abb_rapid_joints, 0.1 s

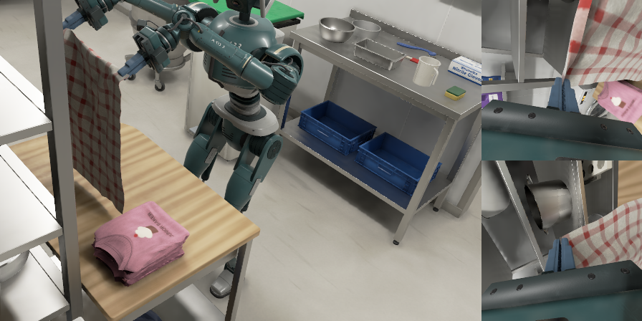R joints 115 36 -85 96 57 -79 -27, 610 -161 1305, 88 -6 -47, -48 1 -88, 2. L joints 112 37 -81 96 58 -78 -30, 612 152 1301, 87 -1 -49, -49 0 -87, 3. Torso joints 424. Base. Camera 1255 1126 1892, -62 -52 -58, -71 69 14
T_ROB_R: MoveAbsJ [115.2,36.5,-85.4,96.3,57.1,-79.4,-26.7], vmax, fine, tool0;
T_ROB_R: g_MoveTo 2.3;
T_ROB_L: MoveAbsJ [111.7,36.7,-81.1,95.9,57.9,-78.0,-30.2], vmax, fine, tool0;
T_ROB_L: g_MoveTo 2.6;
Set_torso [423.6];
Set_base [0.0,0.0,0.0];

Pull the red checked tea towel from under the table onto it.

T_ROB_R: MoveAbsJ [113.7,34.8,-86.0,92.1,54.6,-76.3,-28.1], vmax, fine, tool0;
T_ROB_R: g_MoveTo 0.0;
T_ROB_L: MoveAbsJ [110.1,35.2,-81.5,92.0,55.1,-74.5,-31.2], vmax, fine, tool0;
T_ROB_L: g_MoveTo 0.0;
